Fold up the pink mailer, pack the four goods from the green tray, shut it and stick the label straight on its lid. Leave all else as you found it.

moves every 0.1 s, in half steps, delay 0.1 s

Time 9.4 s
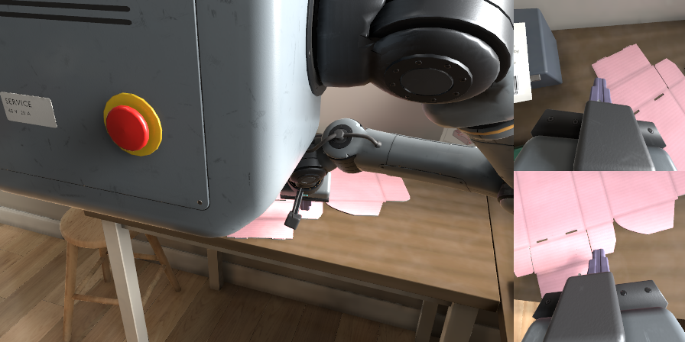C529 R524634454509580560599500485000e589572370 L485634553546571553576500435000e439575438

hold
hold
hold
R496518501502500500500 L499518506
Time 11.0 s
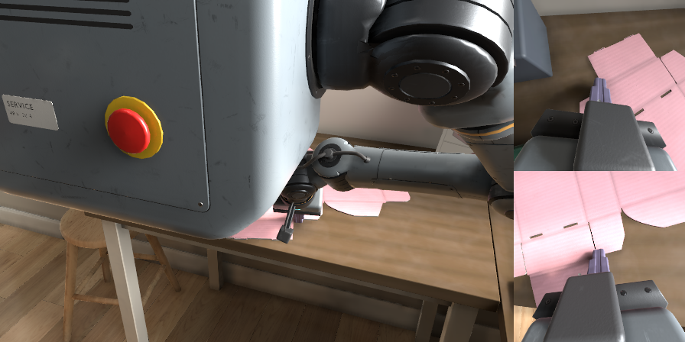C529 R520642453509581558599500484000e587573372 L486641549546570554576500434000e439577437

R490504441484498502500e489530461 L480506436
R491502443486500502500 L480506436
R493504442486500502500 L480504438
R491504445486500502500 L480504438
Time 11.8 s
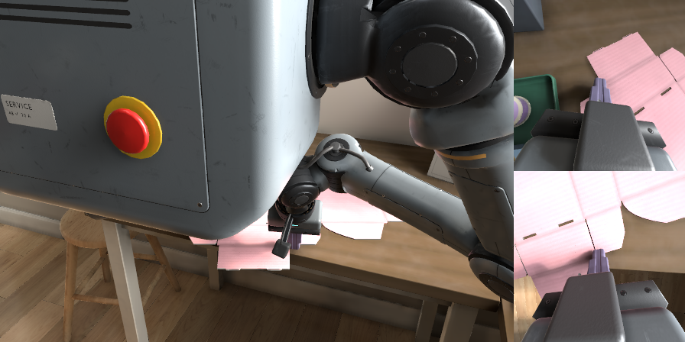C529 R517642431506591542599501485000e577588354 L478641526546570554576500435000e439595409

R513484488 L486492500
R509474495 L487480508
R504470499e414546459 L491472509e509496505
R504484499e429534467 L495482505
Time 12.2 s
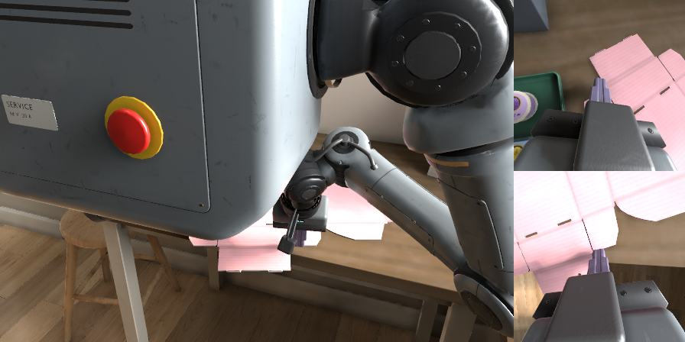C529 R519638429505591542599501485000e571593348 L476638526546570554576500435000e439595408

Re470512488
R504498499e494500499
R500498500500500498500e498498500
R498500500e498498500
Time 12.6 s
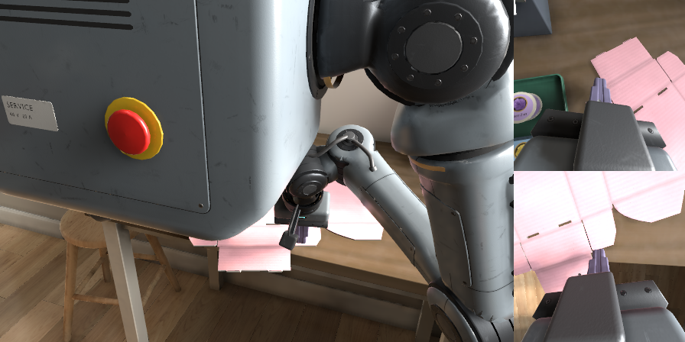C529 R520636428506591541599500485000e562597343 L476637526546571554576500435000e440595408

hold
hold
hold
hold
R500502500
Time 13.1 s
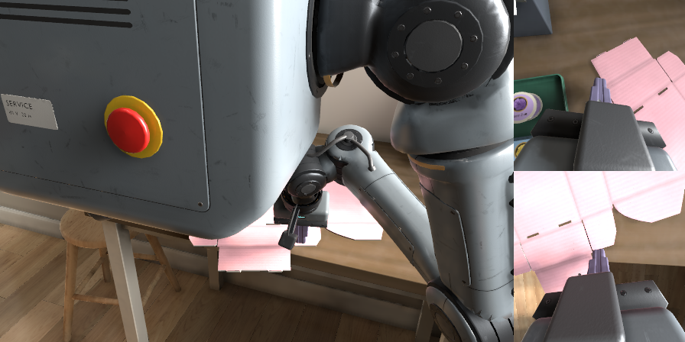C529 R519636428506591541599500485000e562597343 L476637526546571554576500435000e440595408

R500502500e525484509
Re542470515 L500502500
Re555456521 Le496484501
R500500500e560446525 Le496478502
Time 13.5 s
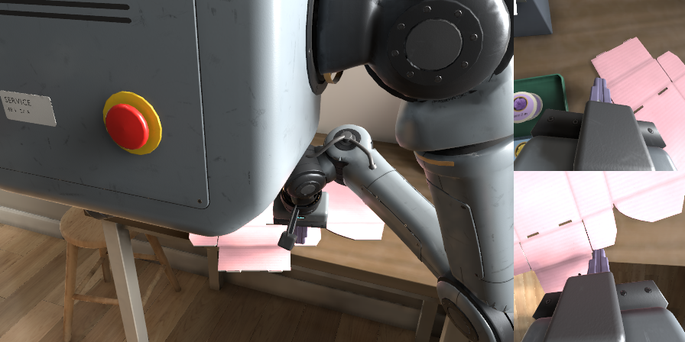C529 R519637428506591541599500485000e567594345 L475637526546571554576500435000e440594408

Re558438525 Le494474503
R500502500e551432524 Le494468503
Re543430523 Le495464505
Re535432524 Le493462507
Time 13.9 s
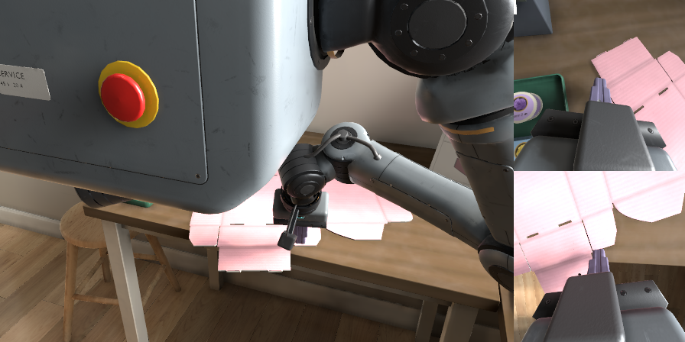C529 R519637428507591541599499485000e578581351 L475637526546571554576500435000e439588409

Re527436523 Le493460507
Re521440520 Le493458509
Re514444518 Le493456511
Re508448517 Le493456511
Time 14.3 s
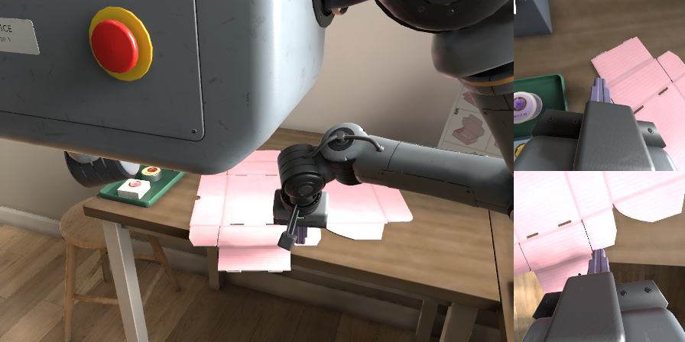C529 R519637428507591541599500485000e584567355 L475637526546571554576500435000e437579410

Re504452514 Le494456513
Re502454514 Le494454515
R500498500e500456514 L500500498e494454517
Re497464510 Le494458515
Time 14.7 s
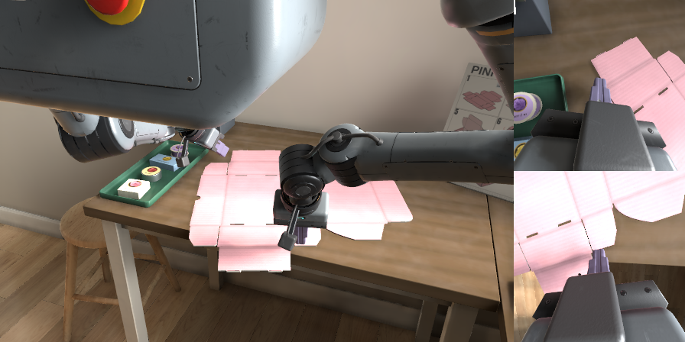C529 R519637428506591541599500485000e585556359 L475637526546571554576500435000e436569413

Re495472509 Le496466515
Re497478506 Le496472513
Re497482504 L500498500e497476510
R500498498 Le499482508
